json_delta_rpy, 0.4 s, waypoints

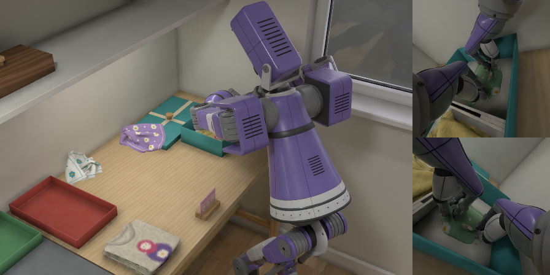R 615 -248 28, 3 -1 -100, 92 39 2, 0, tips 16 34 124, 21 49 125, 7 49 125, -13 47 122. L 580 -172 28, -4 -10 -99, -89 46 -1, 0, tips 15 -39 125, 21 -54 127, 4 -51 126, -13 -47 122. Base. Camera -1069 991 1281, 71 -43 -55, -52 -86 0

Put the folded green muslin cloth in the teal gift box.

{"right": {"position": {"x": 0.3, "y": -0.4, "z": -4.8}, "rotation": {"roll": -0.1, "pitch": 0.0, "yaw": 0.0}, "thumb": {"thumb_x": 2.5, "thumb_y": 32.5, "thumb_z": -14.9}, "index": {"index_x": -2.6, "index_y": -21.0, "index_z": -10.4}, "middle": {"middle_x": -1.5, "middle_y": -8.1, "middle_z": -4.7}, "ring": {"ring_x": 0.0, "ring_y": 0.5, "ring_z": 0.0}}, "left": {"position": {"x": 0.3, "y": 0.1, "z": -4.2}, "rotation": {"roll": 0.0, "pitch": 0.1, "yaw": -0.1}, "thumb": {"thumb_x": 4.7, "thumb_y": -35.8, "thumb_z": -17.6}, "index": {"index_x": -2.0, "index_y": 23.2, "index_z": -10.2}, "middle": {"middle_x": 0.6, "middle_y": 10.2, "middle_z": -5.2}, "ring": {"ring_x": 0.0, "ring_y": -0.7, "ring_z": 0.0}}, "base": {"forward": 0.0, "left": 0.1, "turn_left": 0.0}}
